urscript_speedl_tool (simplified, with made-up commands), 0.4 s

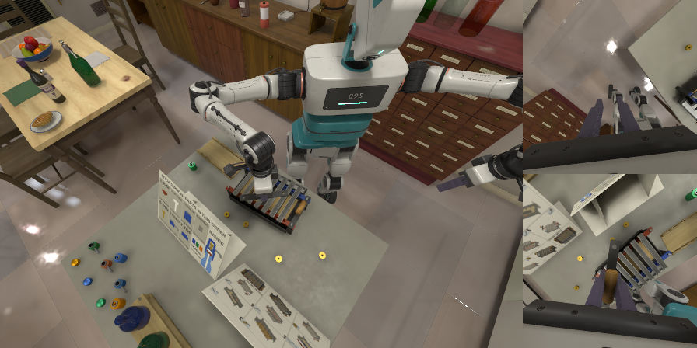R -24 673 315, 0 100 0, -10 0 99, 21. L 590 675 333, -6 98 20, -96 0 -27, 33. Base. Camera 986, -4 86 51, 100 5 0

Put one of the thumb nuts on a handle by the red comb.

right: speedl(in_tool([0.001, 0.000, 0.001, 0.00, 0.00, 0.00]), a=5)
right: rq_move(255)
left: speedl(in_tool([0.000, 0.000, 0.000, 0.00, 0.00, 0.00]), a=5)
left: rq_move(189)
set_base([0.063, -0.008, -0.622])
